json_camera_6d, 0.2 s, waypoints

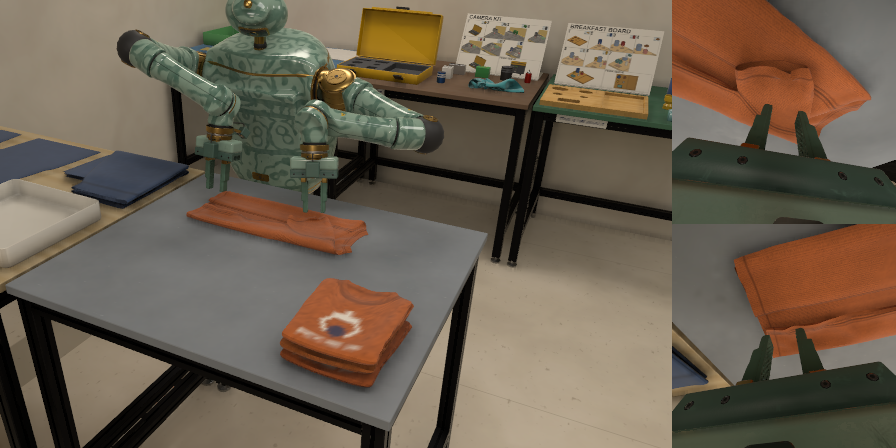R -306 -99 1533, -11 95 28, 91 21 -36, 31. L -52 -40 1444, -1 98 20, 100 2 -7, 31. Base. Camera 686, 3 -89 -45
{"right": {"position": [-0.306, -0.099, 1.533], "rotation": [0.406, -0.213, 0.889, 0.907, 0.215, -0.363], "gripper": 0.031}, "left": {"position": [-0.052, -0.040, 1.444], "rotation": [0.075, -0.202, 0.976, 0.997, 0.023, -0.072], "gripper": 0.031}, "base": [0.000, 0.000, 0.000]}

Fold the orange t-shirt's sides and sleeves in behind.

{"right": {"position": [-0.293, -0.110, 1.542], "rotation": [0.413, -0.283, 0.866, 0.906, 0.222, -0.360], "gripper": 0.031}, "left": {"position": [-0.038, -0.033, 1.420], "rotation": [0.187, -0.276, 0.943, 0.982, 0.082, -0.171], "gripper": 0.031}, "base": [0.000, 0.000, 0.000]}
